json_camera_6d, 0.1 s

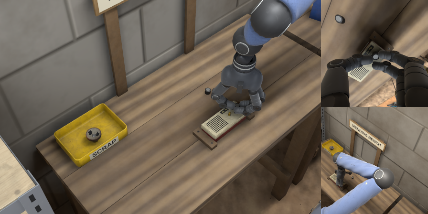R 225 5 1195, 3 65 76, 97 17 -18, 4, tips 0 -15 157, 15 18 160, -15 5 156. Base. Camera 1820, -3 -65 -76
{"arm": {"position": [0.225, 0.005, 1.195], "rotation": [0.242, -0.744, 0.623, 0.970, 0.167, -0.178], "gripper": 0.004, "thumb": [0.000, -0.015, 0.157], "index": [0.015, 0.018, 0.160], "middle": [-0.015, 0.005, 0.156]}, "base": [0.000, 0.000, 0.000]}

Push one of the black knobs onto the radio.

{"arm": {"position": [0.225, 0.005, 1.195], "rotation": [0.242, -0.744, 0.623, 0.970, 0.167, -0.179], "gripper": 0.000, "thumb": [0.000, 0.006, 0.143], "index": [0.015, -0.002, 0.149], "middle": [-0.015, -0.007, 0.149]}, "base": [0.000, 0.000, 0.000]}
